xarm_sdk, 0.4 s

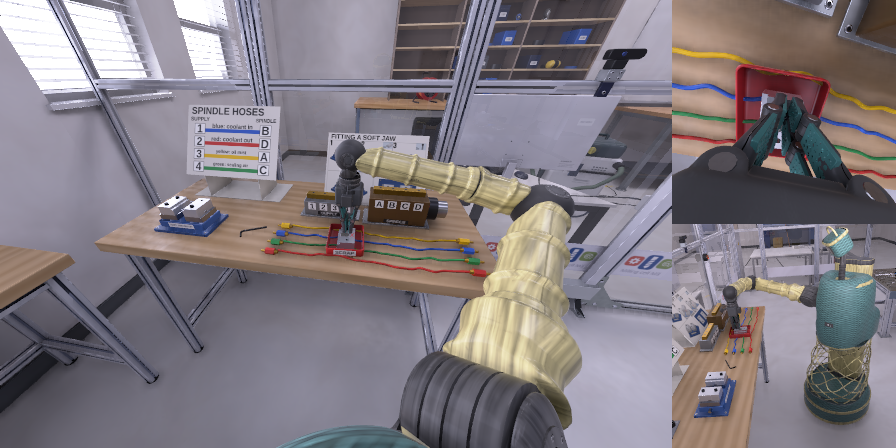R 547 -504 59, 0 0 -100, -81 -59 1, 6. Base. Head -42 34. Camera 116 -60 480, 62 -55 -56, -67 -74 0
arm.set_servo_cartesian([547.4, -504.4, 59.3, 179.7, 0.0, -54.1])
arm.set_gripper_position(48)
base.move(0.0, 0.0, 0.0)
head.move(-42.0, 34.0)

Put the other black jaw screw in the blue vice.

arm.set_servo_cartesian([547.6, -504.7, 71.3, 179.7, 0.0, -54.1])
arm.set_gripper_position(0)
base.move(0.1, 0.0, 0.0)
